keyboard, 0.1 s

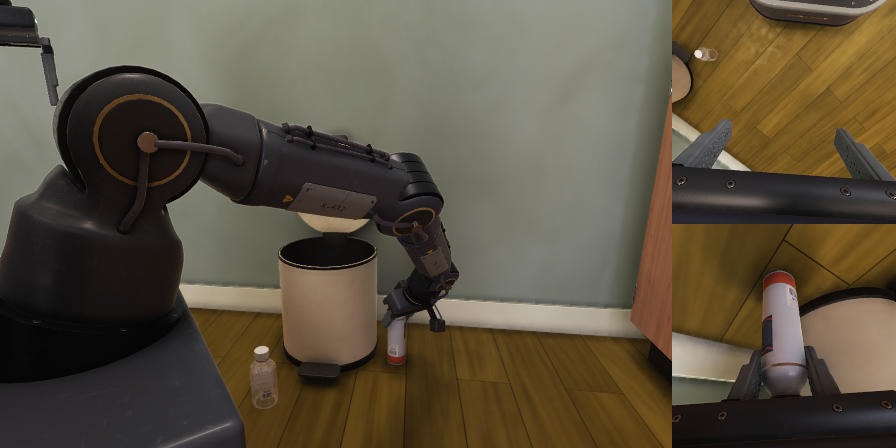R 131 479 895, -29 79 55, -89 0 -46, 41. L -484 -33 631, 0 100 0, -87 0 -49, 110. Camera 588, -1 26 97, 100 2 0

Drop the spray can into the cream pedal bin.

R> x10
